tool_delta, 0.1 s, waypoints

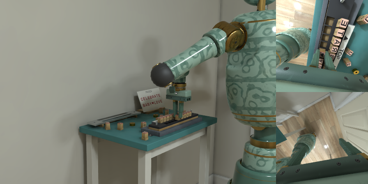R 728 96 2038, 0 100 0, 78 0 62, 110. L 191 377 1558, 0 100 0, -76 0 65, 17. Base. Camera 438, 0 17 99, 100 -1 0

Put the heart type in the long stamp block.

R500500500 L500500500500500500499 B500500500
